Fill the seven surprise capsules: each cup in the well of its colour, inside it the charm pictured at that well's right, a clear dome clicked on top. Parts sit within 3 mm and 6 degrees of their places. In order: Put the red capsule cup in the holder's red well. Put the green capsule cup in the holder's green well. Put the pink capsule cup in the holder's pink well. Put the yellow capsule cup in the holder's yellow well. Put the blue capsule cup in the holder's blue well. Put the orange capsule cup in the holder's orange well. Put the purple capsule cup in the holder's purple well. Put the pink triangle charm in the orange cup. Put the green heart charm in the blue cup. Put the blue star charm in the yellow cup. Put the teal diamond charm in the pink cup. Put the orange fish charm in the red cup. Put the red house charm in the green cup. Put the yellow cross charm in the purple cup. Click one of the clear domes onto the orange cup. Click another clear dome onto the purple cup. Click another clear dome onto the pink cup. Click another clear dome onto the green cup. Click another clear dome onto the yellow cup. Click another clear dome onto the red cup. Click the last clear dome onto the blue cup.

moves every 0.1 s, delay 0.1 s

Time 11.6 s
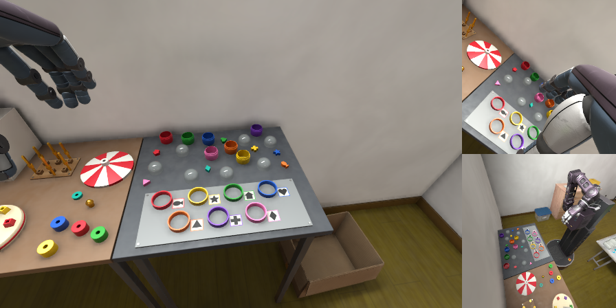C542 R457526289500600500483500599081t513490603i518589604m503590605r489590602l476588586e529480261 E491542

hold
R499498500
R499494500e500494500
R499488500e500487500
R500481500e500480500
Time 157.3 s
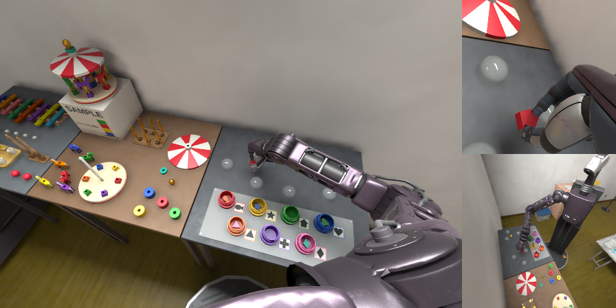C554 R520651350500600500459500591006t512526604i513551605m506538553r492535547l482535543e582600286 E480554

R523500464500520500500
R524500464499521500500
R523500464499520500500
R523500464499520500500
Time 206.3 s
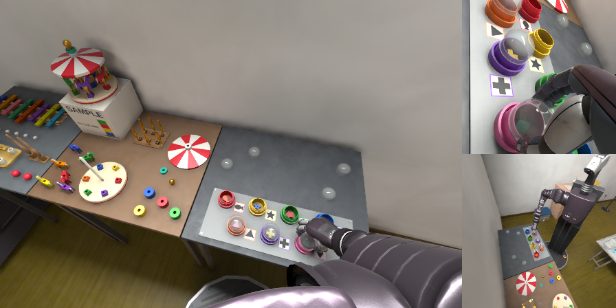C554 R553657290500600500442500581039t512513604i520566605m505565605r491536547l482535543e602580225 E480554

R498509500
R499513499
R499516499
R500515499
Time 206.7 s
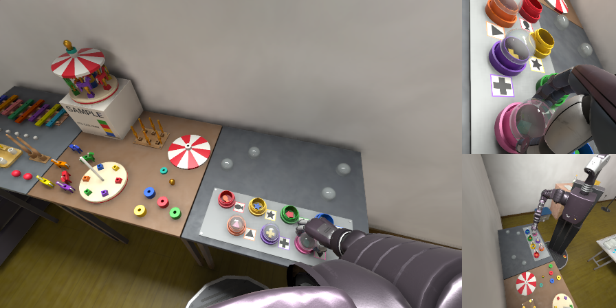C554 R553658290500600501442499581040t512512604i520565605m505564605r491536547l482535543e601581226 E480554

hold
hold
R500506499
R499500500499503500500
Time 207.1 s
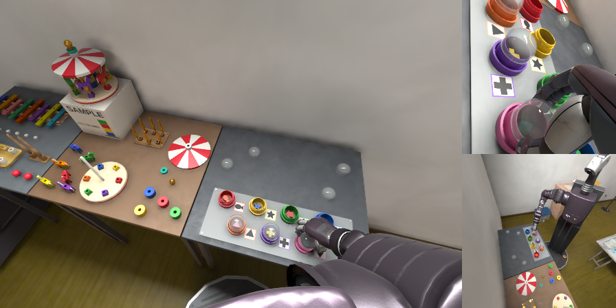C554 R553659291500600501442499581040t511511604i519564604m505563604r491536547l482535543e601582227 E480554

R499500500499515500500
R499500500500526500500
R499501499500523500500
hold
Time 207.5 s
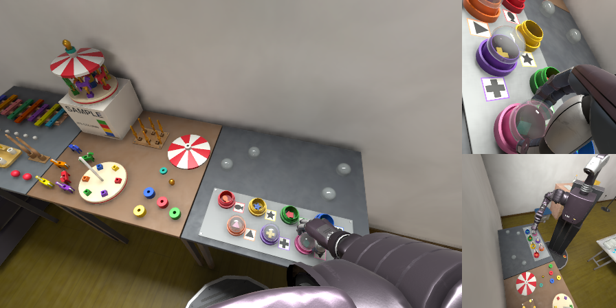C554 R553657290500600500460500592040t511512604i520564605m505564605r491536547l482535543e594587217 E480554

hold
hold
hold
R499501500t504529493i499487498m499486496
Rt501510499i500495500m500495499
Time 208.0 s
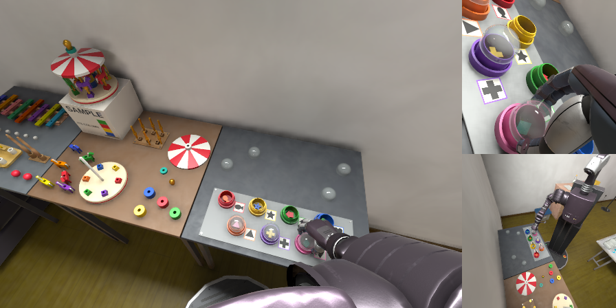C554 R553658290500600500465500594040t511512604i520565605m505564605r491536547l482535543e589590213 E480554

R499500500t500499500i500501500m500501500
Rt500497500i500503500m501503500
Rt500496500i499505500m500505500
Rt501490500i499512500m500511500r500500503l500500502
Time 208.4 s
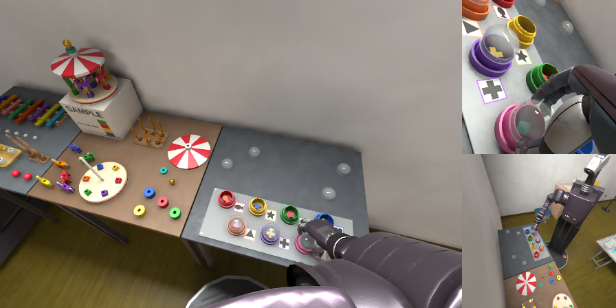C554 R553658290500600500465500594044t511510604i520567605m505566605r491536547l482535543e589590213 E480554

Rt501493500i500508500m500508500r500499503l500499503
Rt501496500i500503500r500499506l501498505
Rt501501500r500499504l500499503
R499493501t500497500i500503500m500504500r500500503l500500503
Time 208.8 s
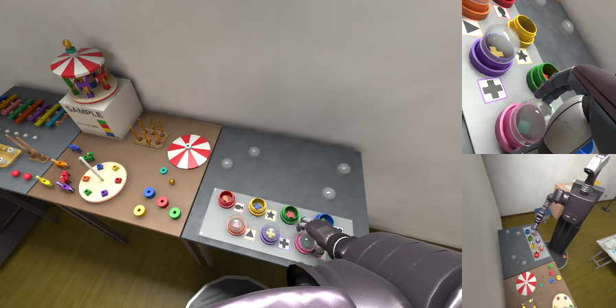C554 R553658290500600500465500594061t512502604i520576605m505575605r491535551l482533546e589590213 E480554

R499482502t500497500r500500502
R505474509500502500500
R514475521500505499500l501500501
R523483533500507499500r500499501
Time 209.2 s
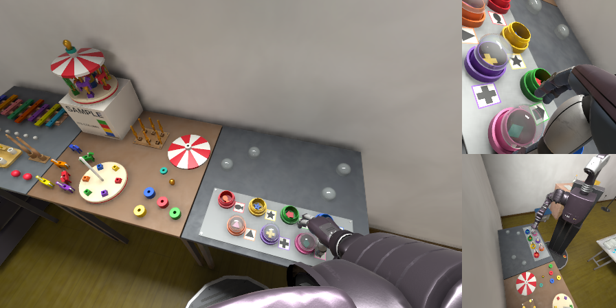C554 R553652291500600500466500594066t512500604i520578605m505579605r492534554l482533549e591588213 E480554

R529492541500508500500
R532497545500509500500
R533499546500509500500
R533499546500509500500
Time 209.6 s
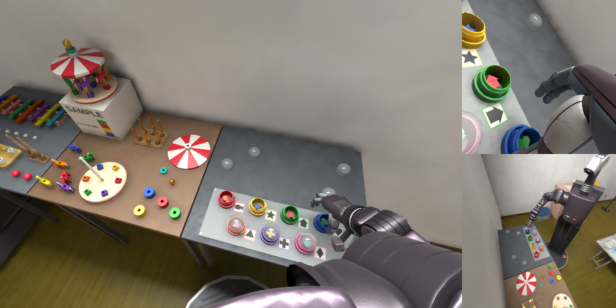C554 R564648305500600500475500597067t512499604i520579605m505579605r492534555l482533550e597588224 E480554

R533499545500509499500
R532499544501509499500
R533499545501509499500
R532500544501509500500
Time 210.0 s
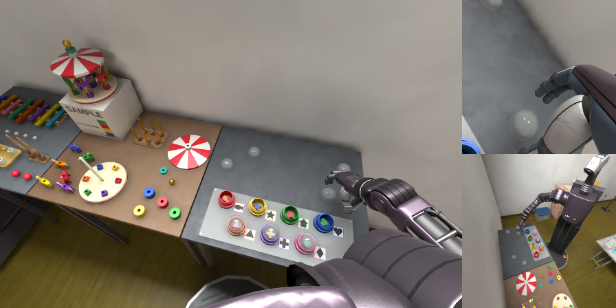C554 R577647323500600500487500599067t512499604i520579605m505579605r492534555l482533550e601588238 E480554

R532500545500509500500
R531502544500508499500
R531505542500508499500
R527510537501508499500
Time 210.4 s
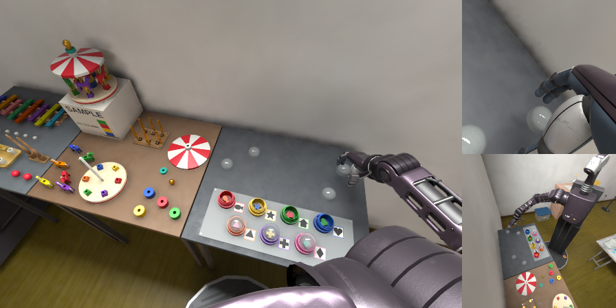C554 R590648340499600500499500600067t512499604i520579605m505579605r492533555l482533550e602588253 E480554

R521515529501506499500
R513514518500504499500
R506508509
R501502502
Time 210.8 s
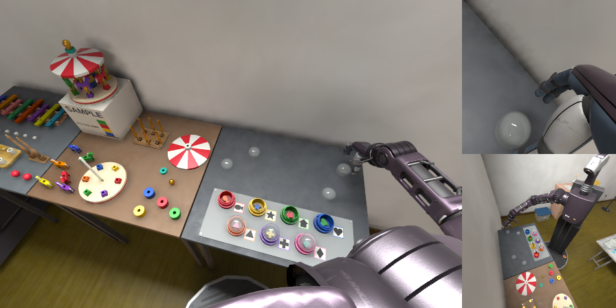C554 R599653352500600500507500600067t512499604i520579605m505579605r492533555l482533550e600589264 E480554

hold
hold
hold
hold
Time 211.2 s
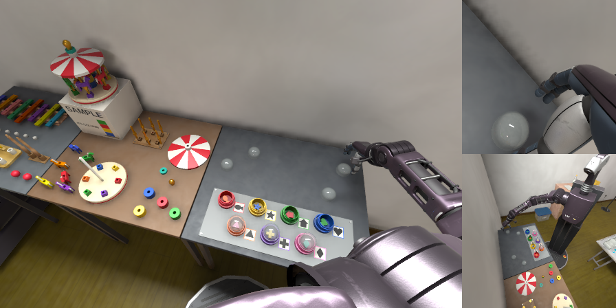C554 R600653353500600500508500600067t512499604i520579605m505579605r492533555l482533550e599590265 E480554

R498500499
hold
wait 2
R499514499t500506500i500495500m500495500
R499528499
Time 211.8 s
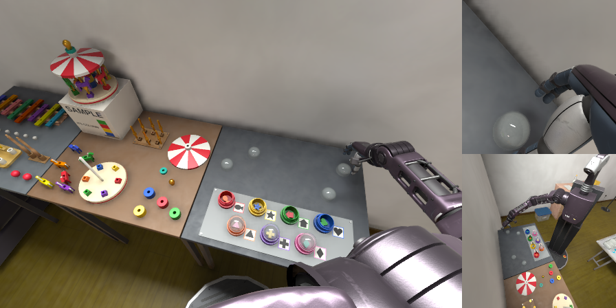C554 R599654352500600500508500600067t512499604i520579605m505579605r492533555l482533550e599590265 E480554

R499532500501500501500t500506500i500495500m500495500
R499526500t500506500i500495500m500495500
R499514500t500505500i500495500m500495500
Rt500505500i500495500m500495500
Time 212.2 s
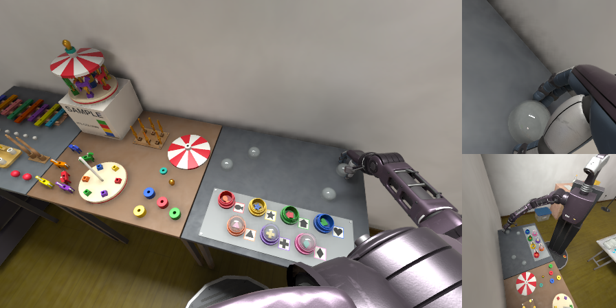C554 R599665352499600500508500600052t512507604i520571605m505572605r492533555l482533550e595595267 E480554

Rt500505500i500495500m500495500
Rt500505500i500495500m500495500
Rt500499500i500499500m500495500
Rt501505500i500498500m500498500
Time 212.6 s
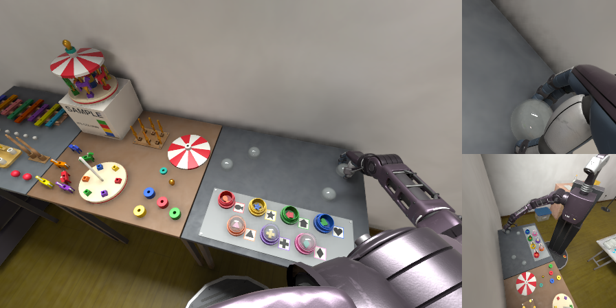C554 R599665352499600501508499600044t512511604i520567605m505567605r492533555l482533550e595596267 E480554

Rt502520497i499491499m500492498r500501498l500500499
Rt503533491i499485497m500487496r500500497l500500498
Rt503535489i499482496m499484495
Rt503535488i498480495m499482494r500500498l501500498
